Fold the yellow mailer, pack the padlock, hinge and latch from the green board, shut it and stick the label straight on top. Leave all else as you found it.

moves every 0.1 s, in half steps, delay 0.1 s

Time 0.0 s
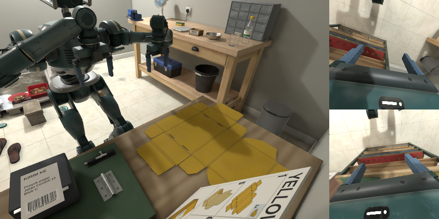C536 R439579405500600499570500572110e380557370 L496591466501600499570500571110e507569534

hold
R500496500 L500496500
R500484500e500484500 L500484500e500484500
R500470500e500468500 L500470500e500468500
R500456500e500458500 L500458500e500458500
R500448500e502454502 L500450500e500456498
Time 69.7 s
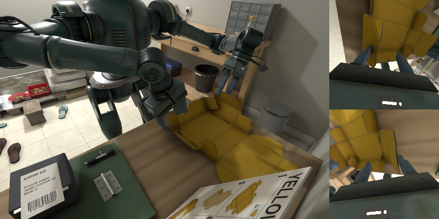C536 R509589353526594521427533440080e420528343 L564588397473594478428465441080e576562481

R475454465488488512500 L541462533514500482510
R505454478492466502500 L496460490501498476500
R526484487492444498504 L451486449493496466511
R538504491490434496500 L426508426491496460500
R542506491490434494500 L422514422489496460511
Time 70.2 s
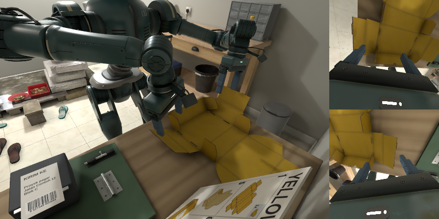C536 R510582347517597519448525418084e424526344 L562583394495598479423483438100e577557477

R542506491490434496500 L422512422487496460500
R544506489490432496503 L426512428487496462500
R544508489490432494500 L453506455491498476500
R544506489492432494500 L484502484
R544506491492432494500
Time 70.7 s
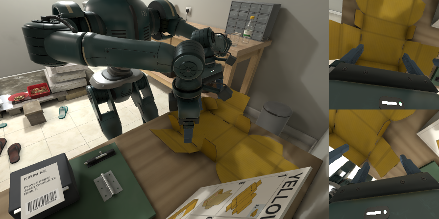C536 R521584344509598519507518402087e441529347 L545586378524593471423500437110e569557457

R544506489490432494503
R544506487490434494500
R542506489492438494500
R526504493494460496500
hold
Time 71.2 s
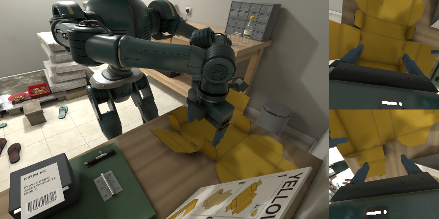C536 R533586342503599515562510422090e460532357 L546586378523593471423500437110e569557457

hold
R500500500
hold
hold
R500498502
R500496502
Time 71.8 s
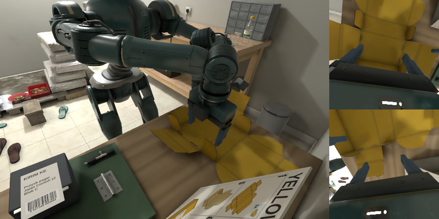C536 R533585341504599514563509423090e459532357 L545586378523593471423500437110e569557457

hold
hold
hold
R510534506500498500500 L512546508
R520570511 L524590515500498500500
R528588515 L530610519
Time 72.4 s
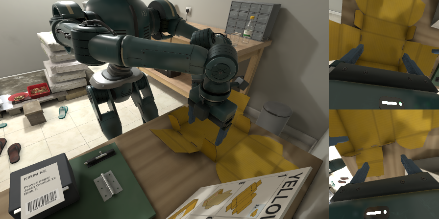C536 R534590342504599515564509423090e462536359 L547592379523593471423500436110e570562461

R526584513 L528604517
R524584513500498500500 L520588515
R522578511 L514568510500498500500
R514550508 L506548506
R504516502 L502532502
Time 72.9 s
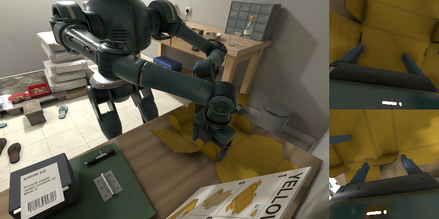C536 R541611346503599515564510424090e471547368 L553615382524593471424499435110e569570468

R496492504 L500528502502500500500
R492486508500500500506
R492480510
R490476512502500502510
R488472514504500502500
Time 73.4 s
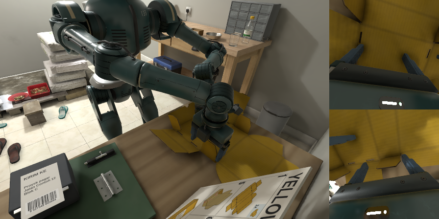C536 R539609348504599514564509424096e467545363 L553615382525592470424499435110e569570468

R486470516504500504506
R483472522506500506500e482474484
R481472526506500506500
R477476531508500506500
R475480535510498506500
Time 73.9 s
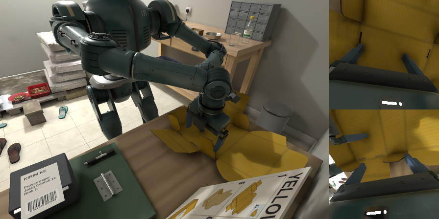C536 R535600353501599517564512424110e461539358 L553615382524592470424499435110e569570468

R471486537510498508500
R469492539508500508500
R469498539510500508500
R469506539510500508500
R471514535
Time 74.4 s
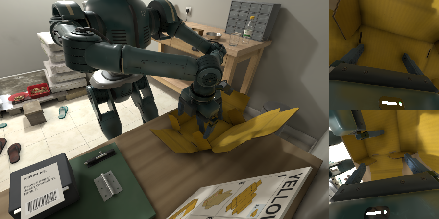C536 R528595362498598522563518425109e454536353 L553615382524592470424499435110e569570468

R475520531502498502500
R482524518496496498500
R490522508490496494496
R498520500488494492500
R502518496490494492482
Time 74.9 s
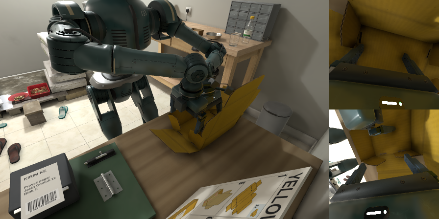C536 R522598368500598518565514425109e448535350 L553615382525592470424499435110e569570468

R506514492496496496500
R508510490500498500482
R512512488498498500500
R512512486496498496484
R512516486492498492500
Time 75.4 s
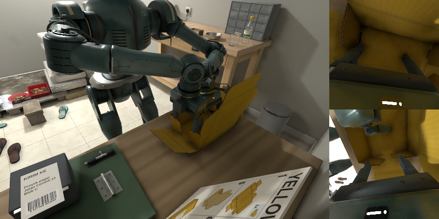C536 R524599366505599512568505427074e447535350 L553615382525592470424499435110e569570468

R510516488492498492489
R508520492502504502500
R506522496512512512500
R502524496510510512500
R500524494
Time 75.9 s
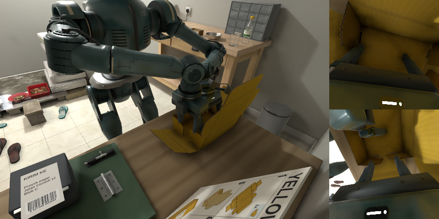C536 R526600364508599511566503425058e448536350 L553615382525592470424499435110e569570468

hold
hold
R500526492502502504494
R502526492500502504487
R502524494500504502500
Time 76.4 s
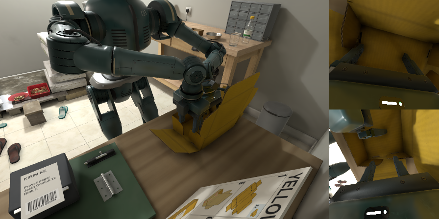C536 R526601364507599512565504424047e448536350 L553615382525592470424499435110e569570468

R504520494500504500493
R504520494498502500500
L500518502504500502479
R504516496 L498474500
L500420500504502502460
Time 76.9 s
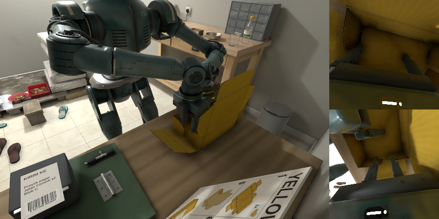C536 R527601364508599510564502423036e448536350 L553615383524593471424500435106e569570468

L516380506500502504460
L534380519498500506460
L561400530482500508500
L583420538468500511476
L595450554468498513500
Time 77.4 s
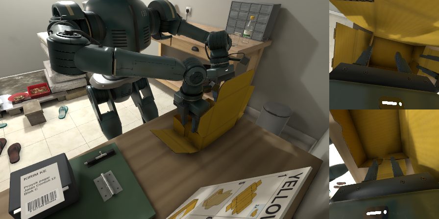C536 R527601364508599510564502423036e448536350 L562587388519591463423491437060e575559473

L598474566476498515500
L600496574482498516500
L596510576484500516500
L582530566486500514500
L561552548488500514500
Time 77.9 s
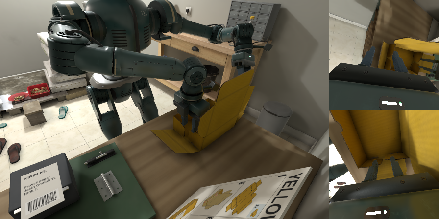C536 R527601364508599510564502423036e448536350 L587583406507584446427468440050e577556506

L526576519492500510500
L496586494494500506500
L486560488
hold
L500502498
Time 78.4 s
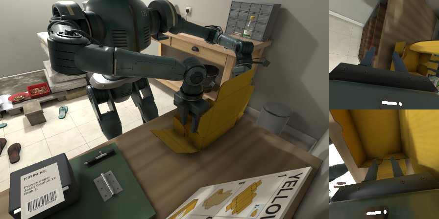C536 R527601364508599510564502423036e448536350 L591599409502581441429459442050e574559515

hold
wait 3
L502502496
hold
L502504498
hold
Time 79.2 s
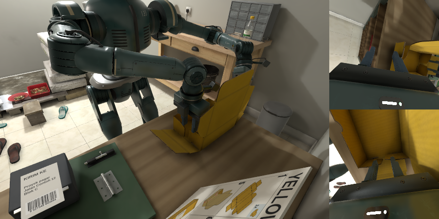C536 R527601364508599510564502423036e448536350 L591599409502581441429459442050e574559515

hold
L484490482
L463478467500498500500
L453474457
L453480457
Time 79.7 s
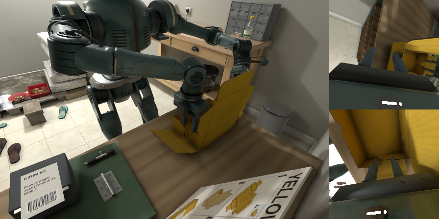C536 R527601364508599510564502423036e448536350 L586596404502580441430459442050e575560512

L453488457
L451496457502500500500
L451506457504500498500
L453516459506500494500
L461530465510500490500
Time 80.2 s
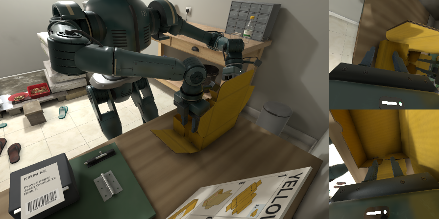C536 R527601364508599510564502423036e448536350 L573594393504582442429461441050e576564501

L469542473514500484500
L484542484517500480500
L496540496521502477500
L508536504523500475500
L510534508521500475484
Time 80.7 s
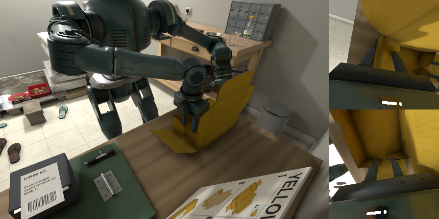C536 R527601364508599510564502423036e449536350 L568603389519587454424483437050e575567488

L504534502518500482500
L502536498512500486473
L504526498502500488500
L508514502494500490479
L510508504490500490500
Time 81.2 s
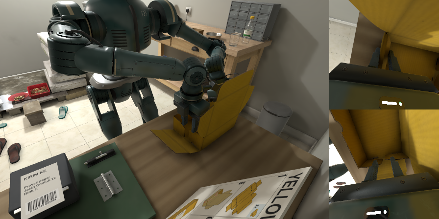C536 R527601364508599510564502423036e448536350 L569609389532587461423500436022e573569482

L512510504490498488500
hold
L504514500500500496500
L504526500e500500502
L504538500500500500497
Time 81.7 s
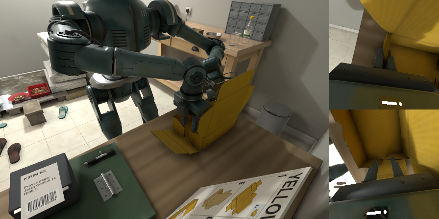C536 R527601364508599510564502423036e449536350 L570609390537582456423500436009e574570486

L504548500502498500505
L502552502
R500518498 L502552502
hold
hold
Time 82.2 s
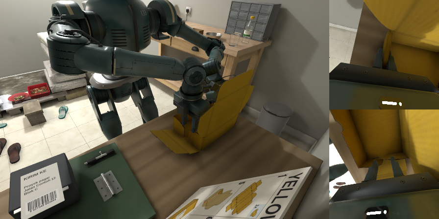C536 R527601364509599509564502423036e449536350 L570612390536582457423500436010e573570486

L506540500502498496515
L506540502504498492516
L510534502506500484500
L512534504507500478510
L514532506507500476500
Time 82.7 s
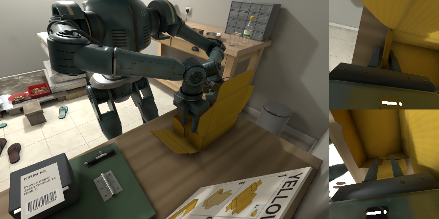C536 R527601364509599509564502423036e449536350 L571613391541584464423510437034e573570482

L514532506507498476500
L512532502504498482500
L510530500496500488500
L506520496488500496500
L504510496484498500496
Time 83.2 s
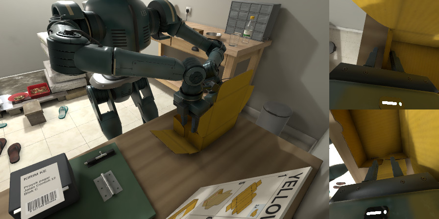C536 R527601364509599509564502423035e449536350 L571613392546583469424519438036e573570480

L502500494482498504500
L500492494482500506489
L498492492482500508500
L496496490482500512491
L498502494
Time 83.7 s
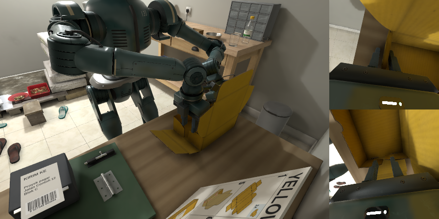C536 R527601364508599510564502423035e448536350 L570611390538582458423502436015e573570485

L500504496494500502493
L500504498498500500500
L502506500500498500497
hold
hold
R498482494502504500508
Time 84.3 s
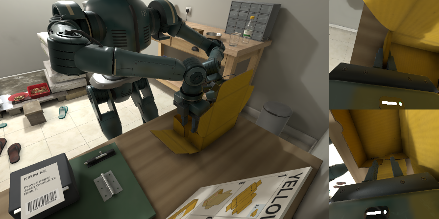C536 R527601364508599510564502423035e448536350 L570611390537582456423500436009e573570486

R494454490502514498504
R494452486504536492500
R494472484506558486493
R489486478508568482500
R487488476508570482496e446484483
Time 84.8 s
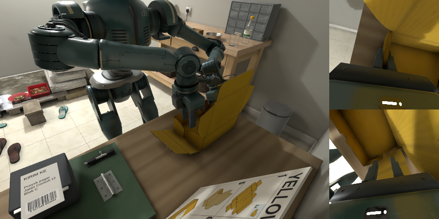C536 R525593361519598508537501407036e442532348 L570611390537582456423500436009e573571486

R487490476508570482500e450484487
R487488474508570482496
R485490472508570482500
R483490472508572482496
R483492474508572482500
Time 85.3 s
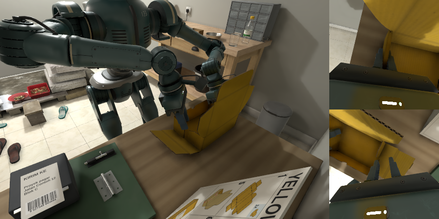C536 R521590354538593496474507404024e428529344 L570611390537582456423500436009e573571486

R481492472508570482496
R479494471508568482500
R471496467510562482495
R447504449512538482500
R426514434514514484500e390522501
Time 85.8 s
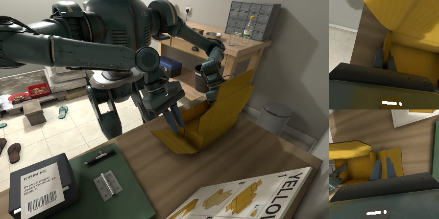C536 R515588346546586478427522435015e418529343 L570611390537582456423500436009e573571486

R430538440512502486500e402528506
R453560461510500490500e440530508
R482578484e480536501 L502506500500500500500
R502578500502500498497e512530498
R508552508500500500500e514518498
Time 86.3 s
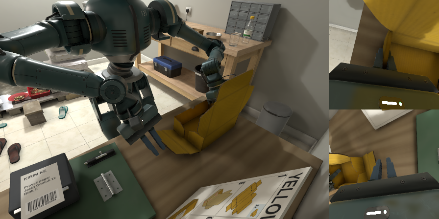C536 R502601335553583484428534440015e399537344 L570611390537582456423500436009e573571486

R504520502
hold
hold
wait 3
R520504511498500502518
R539502523498500502533
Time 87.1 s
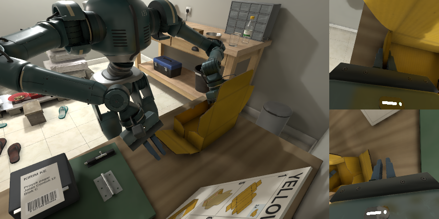C536 R503606336553583484428534440012e401539343 L570611390537582456423499436009e573570486

R545480531502500496500
R545460539510498490525
R543450537508500490500
R543450535504500494500
R549464539502500498500e548480499
